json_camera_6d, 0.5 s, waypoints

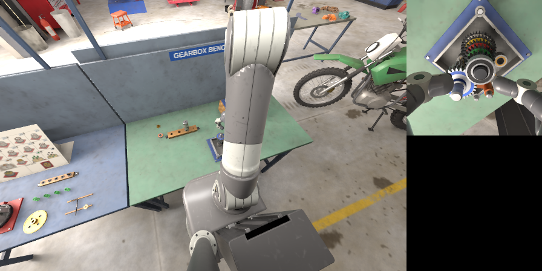R 154 -29 878, 0 53 85, 87 42 -26, 46, tips 0 -36 159, 30 97 175, 0 33 162, -30 97 175. Base. Head -19 58. Camera 892, 0 -54 -84
{"arm": {"position": [0.154, -0.029, 0.878], "rotation": [0.490, -0.741, 0.459, 0.872, 0.416, -0.259], "gripper": 0.046, "thumb": [0.000, -0.036, 0.159], "index": [0.030, 0.097, 0.175], "middle": [0.000, 0.033, 0.162], "ring": [-0.030, 0.097, 0.175]}, "base": [0.000, 0.000, 0.000], "head": [-0.332, 1.005]}

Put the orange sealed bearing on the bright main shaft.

{"arm": {"position": [0.051, -0.055, 0.866], "rotation": [0.202, -0.829, 0.521, 0.979, 0.176, -0.101], "gripper": 0.068, "thumb": [0.000, -0.048, 0.173], "index": [0.030, 0.124, 0.158], "middle": [0.000, 0.044, 0.174], "ring": [-0.030, 0.124, 0.157]}, "base": [0.000, 0.000, 0.000], "head": [-0.330, 1.005]}
